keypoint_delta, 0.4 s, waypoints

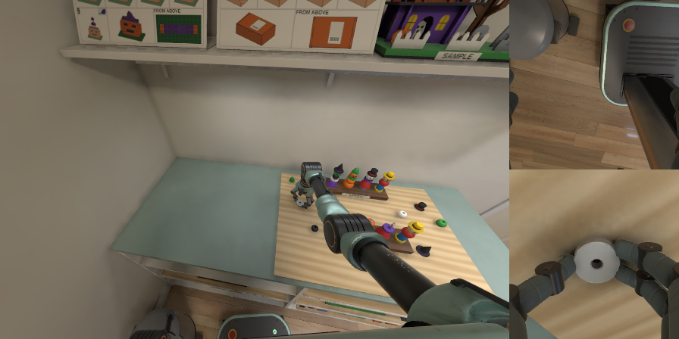R 235 742 497, 0 100 0, 75 0 -67, 30, tips 0 -23 145, 12 24 146, -12 24 146. L -253 808 -22, 0 100 0, 100 0 4, 126, tips 0 75 145, 12 -74 147, -12 -74 147. Base. Camera 1568, 0 71 70, 100 0 0

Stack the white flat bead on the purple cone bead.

R520446480510500491489500510t500515495i500487497m500485496 L500500500500500501500500498 B500500499
